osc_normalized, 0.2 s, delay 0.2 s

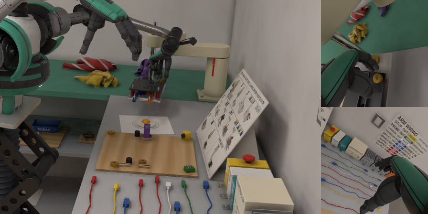R 394 -472 455, 0 0 -100, 100 0 0, 96, tips 15 -12 123, 21 106 124, 4 106 125, -13 107 122, -28 104 102. L 470 559 138, 1 0 -100, 55 -84 1, 33, tips 15 -22 125, 23 -69 126, 6 -71 126, -10 -40 64, -22 -39 57. Base. Camera 565 -1638 713, -4 95 -31, 99 7 8

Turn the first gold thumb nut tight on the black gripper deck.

[0.000, 0.000, 0.000, 0.000, 0.000, 0.000, -1.00, 0.000, 0.000, 0.000, 0.000, 0.000, 0.000, 0.000, 0.000, 0.000, 0.000, 0.000, 0.000, 0.000, 0.000, 0.000, 0.000, 0.000, 0.000, 0.001, -0.004, 0.434, 0.55, 0.000, -0.025, 0.000, 0.000, 0.028, 0.000, 0.000, 0.027, 0.000, 0.000, -0.006, 0.007, 0.000, 0.000, 0.000, 0.000, 0.000, 0.000]
